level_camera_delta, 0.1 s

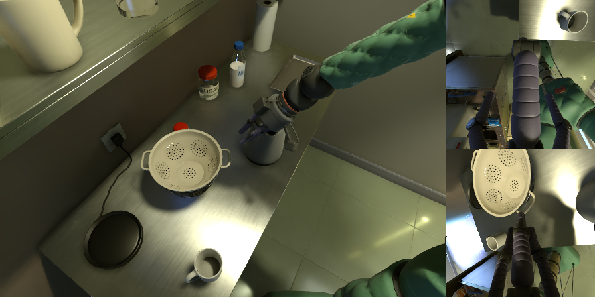R 71 548 434, -59 81 1, 34 24 91, 24. L -96 428 -106, 0 100 0, 4 0 100, 102. Camera 822, 1 82 58, 100 -1 0

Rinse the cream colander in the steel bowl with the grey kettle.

R487553499494504499500 L500500499500500500500
